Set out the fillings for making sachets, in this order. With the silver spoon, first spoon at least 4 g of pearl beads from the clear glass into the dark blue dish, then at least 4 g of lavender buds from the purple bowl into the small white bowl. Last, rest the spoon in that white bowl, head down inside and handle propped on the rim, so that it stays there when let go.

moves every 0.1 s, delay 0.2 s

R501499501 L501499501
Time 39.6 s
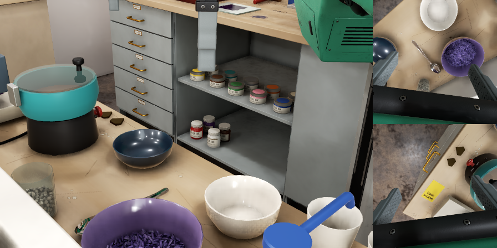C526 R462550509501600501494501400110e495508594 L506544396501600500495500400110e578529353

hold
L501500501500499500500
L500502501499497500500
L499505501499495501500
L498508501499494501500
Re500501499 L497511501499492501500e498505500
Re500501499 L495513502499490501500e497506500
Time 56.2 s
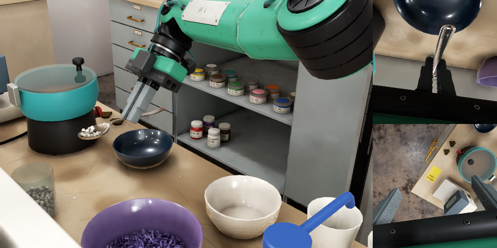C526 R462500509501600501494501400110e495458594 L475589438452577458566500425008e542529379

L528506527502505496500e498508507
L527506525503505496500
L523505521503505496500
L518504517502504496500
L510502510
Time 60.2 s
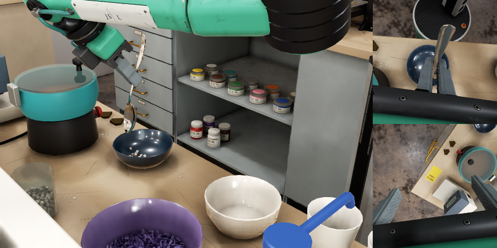C526 R462500509501600501494501400110e495458594 L476570441548580536560500420008e533520379

L471495469496493505500
L473498470495493506500
L473500471493493507500e490490503
L473501472493494507500e490490504
L477502477493495506500
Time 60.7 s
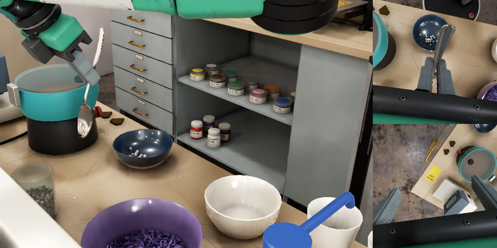C526 R462500509501600501494501400110e495458594 L461564425540584538569500427008e529515379

L483502483494496505500
L491500491496497504500
hold
hold
hold
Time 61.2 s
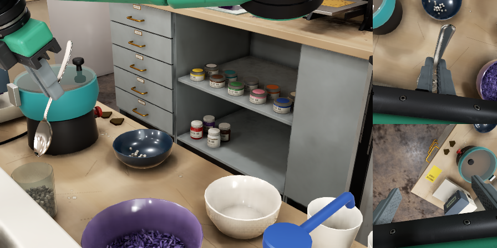C526 R462500509501600501494501400110e495458594 L449566412527591531576500434008e527512380

hold
hold
L498504498501500499500
L495511494502501498500
L494518493503501498500
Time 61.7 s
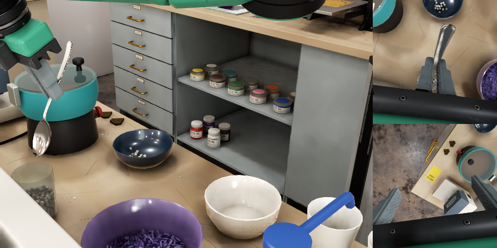C526 R462500509501600501494501400110e495457594 L449566412526591531576500435008e527512379

L494522494503500498500
L496523495502500498500
L499521498501500499500
L501518500
L502516501499500501500
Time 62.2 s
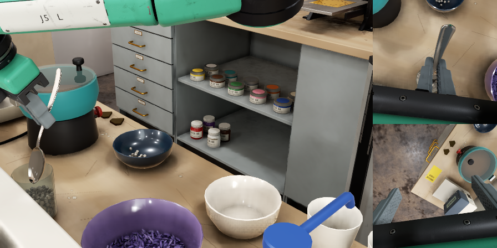C526 R462500509501600501494501400110e495457594 L445576409531589535575500434008e522515385

L502514502498500501500
L502513502498500502500
L502511502497500503500
L501509501495500505500
L502508502491500508500
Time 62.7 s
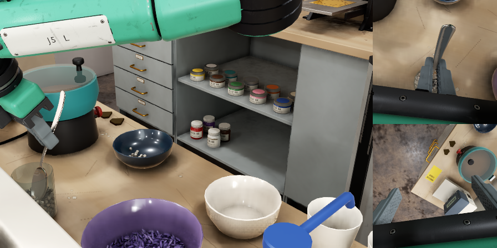C526 R462500509501600501494501400110e495457594 L446586409529590533575500434008e522518388

L504507503488499510500
L506503505487499511500
L506500506487500512500e513495486
L506498507487500511500
L506497507488500510500
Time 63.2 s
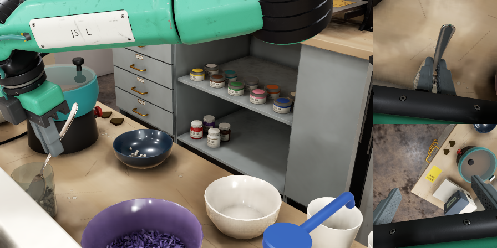C526 R462500509501600501494501400110e495458594 L447589410513598515576500435008e529519382

L506497507489500510500
L506496507491500508500
L505492505495500505500
L504489504498500502500
L504488503
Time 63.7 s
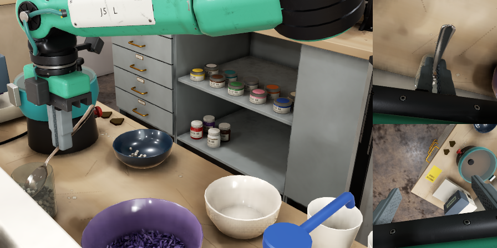C526 R462500509501600501494501400110e495458594 L449588413496600496575500434008e534517376

L504488504499500501500
L506490507496500504500
L508494509492500507500
L509500509488500509500
L508503508486500511500
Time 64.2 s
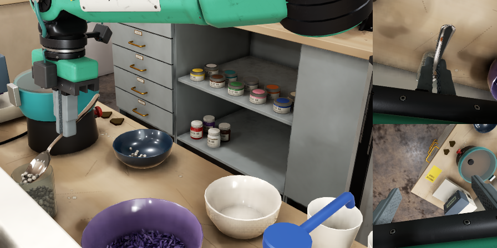C526 R462500509501600501494501400110e495458594 L451584414493599493576501434008e536515374

L507505508486500512500
L506506507486500513500
L505507505486500513500
L504505505486500512500
L504504505487500510500
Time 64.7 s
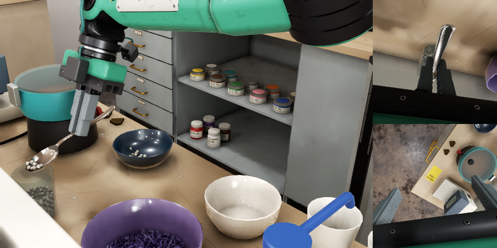C526 R462500509501600501494501400110e495458594 L454586418471590467575500434008e538518375

L505502506490500509500e495507507
L512500513494500506500
L519499521497500503500
L526500528498500501500
L529500531
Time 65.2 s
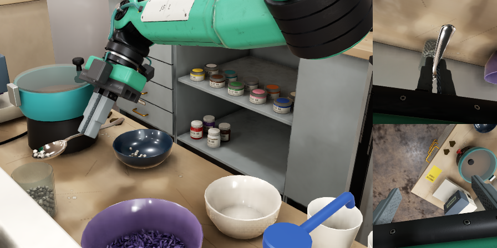C526 R462500509501600501494501400110e495458594 L458588423458578453575500434008e537522378

L529500531
L526500529
L525502528501500499500e495511512
L525503528e495511513
L525503529502500498500e496513514
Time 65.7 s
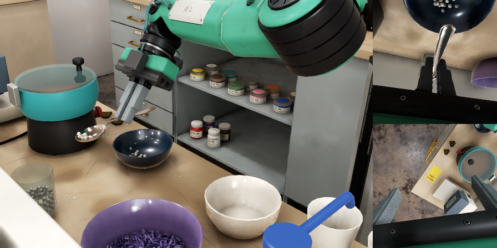C526 R462500509501600501494501400110e495458594 L472589438458577452575500434008e537529382

L527505529503500497500e498515514
L527506529504500497500e499515514
L526506528504500496500e499514515
L522505524503500496500
L517504519503500497500
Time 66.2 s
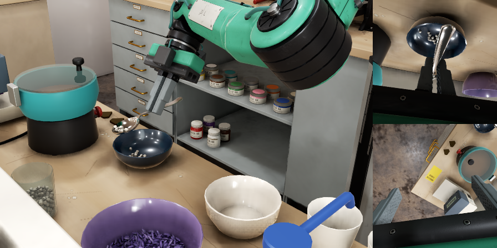C526 R462500509501600501494501400110e495458594 L484591451461581456575500434008e536536389

L509502511
hold
hold
hold
hold
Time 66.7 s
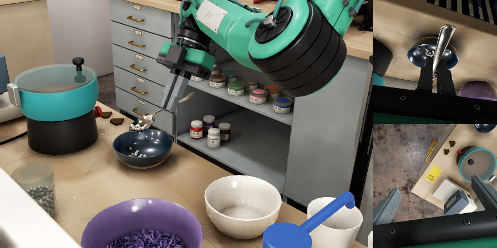C526 R462500509501600501494501400110e495458594 L490593459465584459575500434008e536540393

hold
L502499501503500498500
L502500502507500494500
L502500502510500491500
L502499501512500489500
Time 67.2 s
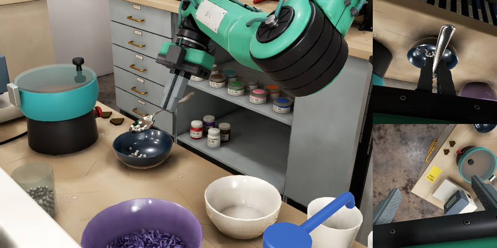C526 R462500509501600501494501400110e495458594 L491593459467586462575500434008e537540392

L501498500514500488500
L500496500515500488500
L499494499514500488500
L499493498514500488500e502487487
L498492497514500488500
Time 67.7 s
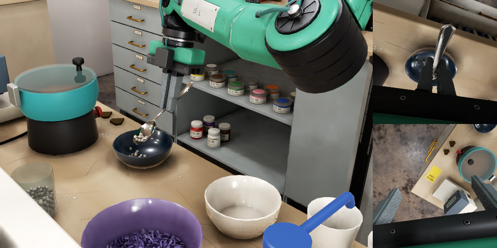C526 R462500509501600501494501400110e495458594 L491593459484597481575500434008e540536386

L498491497514500488500
L497491497514500487500
L497491496514500488500
L495491494514500488500
L495490492514500488500
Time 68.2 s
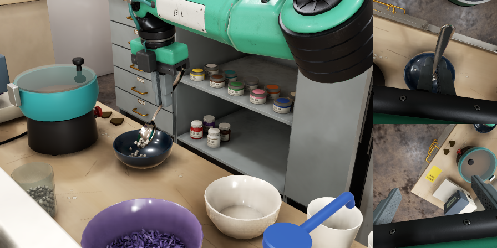C526 R462500509501600501494501400110e495458594 L489589457509599510575500434008e542530380

L493490492514500488500
L492490491514500488500
L491492491514500487500
L491493490514500487500
L492494491513500489500
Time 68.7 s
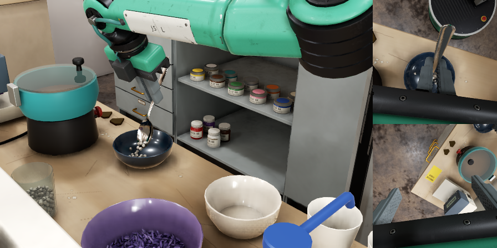C526 R462500509501600501494501400110e495458594 L485584452530589535576500434008e543528378

L494495491511500491500
L496496494508500494500
L498495497504500496500
L499489498500500500500
L498482498496500503500
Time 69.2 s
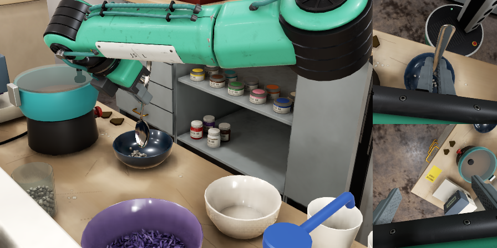C526 R462500509501600501494501400110e495458594 L481582448544574551576500435008e541529380

L494475493494500505500
L489471488494500505500
L481469478496500504500
L474471470497500502500
L471480466497500502500
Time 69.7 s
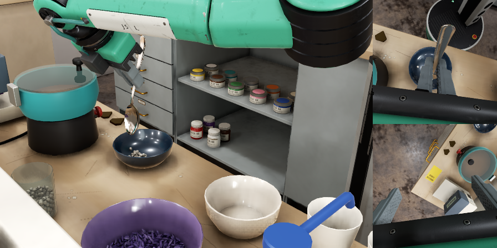C526 R462500509501600501494501400110e495458594 L476571443540580546576500435008e539525378

L471489467497500503500
L472495469496500504500
L472498470494500505500
L473501470493500506500
L474502470492500507500
